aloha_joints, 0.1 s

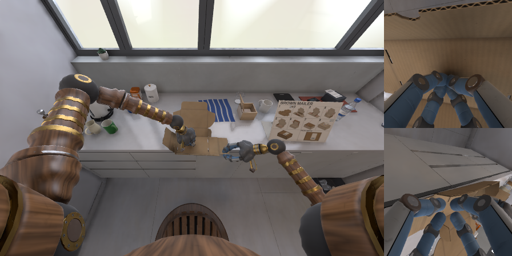R joints 104 47 -112 119 83 -66 -44, 494 -223 72, 21 73 -66, 42 54 73, 18, tips 0 -19 178, 18 0 178, 0 18 178, -19 0 178. L joints 25 91 -129 106 72 -35 37, 603 4 22, 10 -29 -95, -60 75 -29, 0, tips 0 6 178, 11 -2 180, 2 -11 181, -9 -3 179. Torso joints 390. Base. Head 0 52. Camera 107 -1 828, 62 0 -78, 0 -100 0
[0.438, 1.592, -2.254, 1.848, 1.249, -0.612, 0.651, 0.00, 0.000, 0.006, 0.178, 0.011, -0.002, 0.180, 0.002, -0.011, 0.181, -0.009, -0.003, 0.179, 1.816, 0.817, -1.961, 2.084, 1.453, -1.160, -0.771, 0.09, 0.000, -0.019, 0.178, 0.018, 0.000, 0.178, 0.000, 0.018, 0.178, -0.019, 0.000, 0.178, 0.390, 0.000, 0.000, 0.000, -0.001, 0.900]

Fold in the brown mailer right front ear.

[0.431, 1.575, -2.262, 1.826, 1.258, -0.601, 0.634, 0.00, 0.000, -0.019, 0.160, -0.029, 0.000, 0.149, 0.000, 0.032, 0.148, 0.030, -0.001, 0.148, 1.858, 0.925, -2.085, 2.150, 1.480, -1.022, -0.819, 0.09, 0.000, -0.019, 0.178, 0.019, 0.000, 0.178, 0.000, 0.019, 0.178, -0.020, 0.000, 0.179, 0.388, 0.000, 0.000, 0.000, -0.001, 0.900]
